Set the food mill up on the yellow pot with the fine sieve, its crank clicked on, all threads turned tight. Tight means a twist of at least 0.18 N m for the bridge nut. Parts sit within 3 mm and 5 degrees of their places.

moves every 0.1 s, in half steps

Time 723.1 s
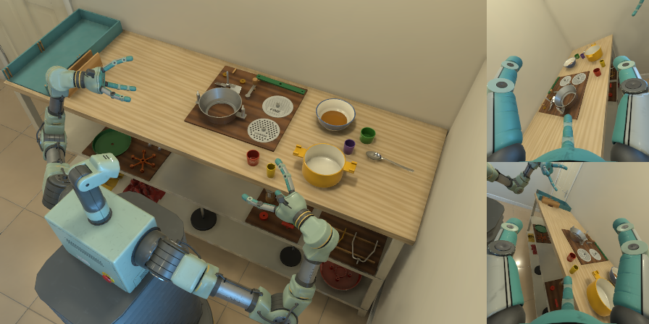C552 R514779448443510581582503557142t500418647i571541647m429541647e522830368 L397766551599513504503503400142t500582647i571459647m429459647e314822533

R497498499 L497498499
R497492499 L497492499
R497480499e501482502 L497480499e503484501
R499462498e501464502 L499462498e503466501
R499444498e501446502 L499444498e503448501
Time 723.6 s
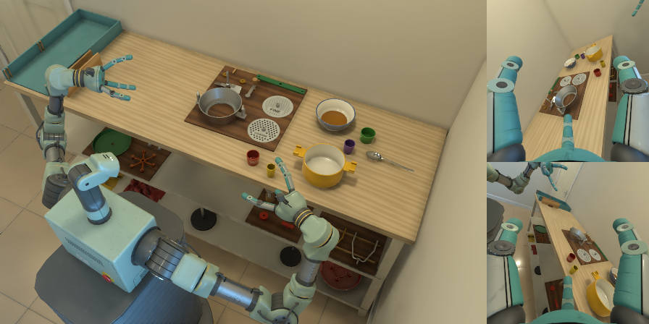C552 R514777448443510581582504557142t500418647i571541647m429541647e522827369 L397763551599513504503503400142t500582647i571459647m429459647e314820533

R499430496e503434501 L499430496e501434504
R497430497e503434501 L497430497e501434504
R497434499e503436501 L497434499e501438502
R497440499e501440502 L497440499e503442501
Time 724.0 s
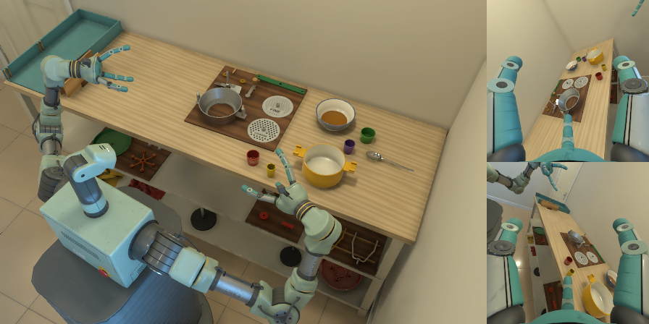C552 R514766448443510581582504557142t500418647i571541647m429541647e522817369 L397753551599513504503503400142t500582647i571459647m429459647e314809534

R497440499e501442502 L497442499e502444499
R499446498e498446501 L497446499e501450497
R497460499e496458500 L497460499e500462496
Re496476500
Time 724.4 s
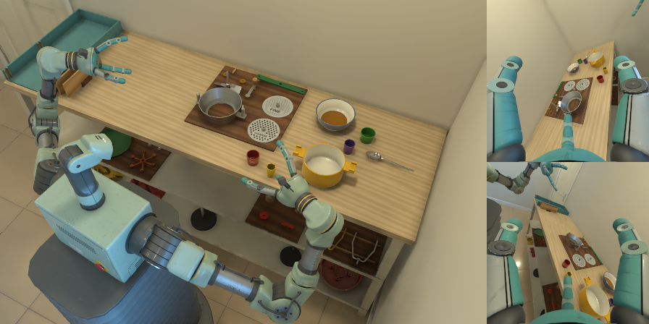C552 R514758448443510581582503557142t500418647i571541647m429541647e522809368 L397745551599513504503503400142t500582647i571459647m429459647e314801533

hold
hold
R499496498
hold
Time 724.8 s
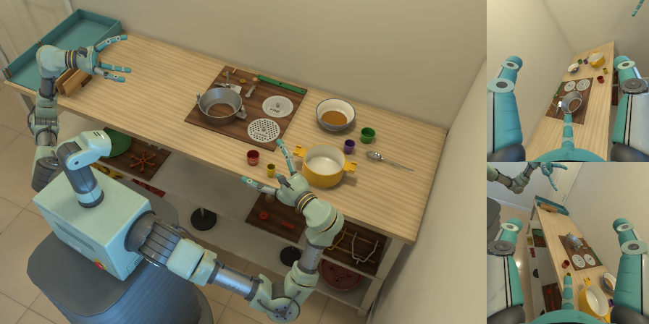C552 R514757448443510581582504557142t500418647i571541647m429541647e521808368 L397744551599513504503503400142t500582647i571459647m429459647e314800533

L499496496
hold
Lt500504498i503498498m497498498
Lt500513492i511493493m489493493
Lt500521486i519489487m481489487
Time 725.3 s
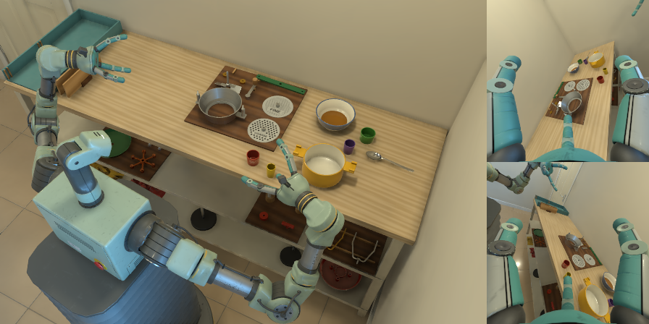C552 R514757448443510581582503557142t500418647i571541647m429541647e522808368 L397744551599513504503503400142t500586644i574457645m426457645e314800533

Lt500523483i521488484m479488484
Lt500517487
Lt500507493
Li504498497m496498497
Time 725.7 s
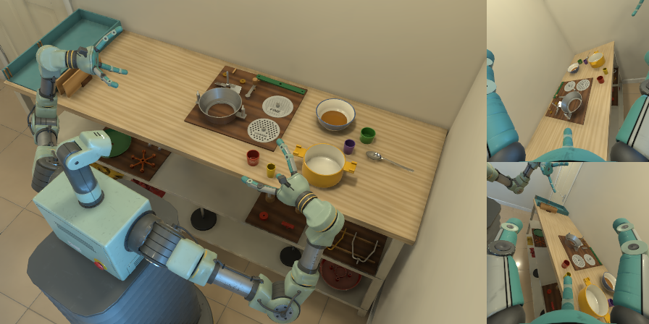C552 R514757448443510581582504557142t500418647i571541647m429541647e522808368 L397744551599513504503503400142t500609627i594446630m406446630e314800533

hold
hold
B501500495
B504500487
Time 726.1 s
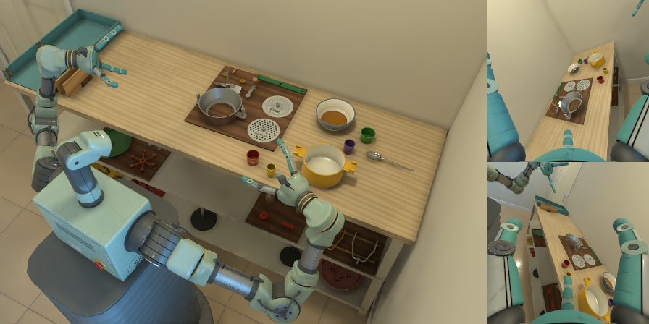C552 R514757448443510581582503557142t500418647i571541647m429541647e521808368 L397744551599513503503503400142t500608627i596445629m404445629e314800533

B508501475
B512501465
B515501454
B518501445
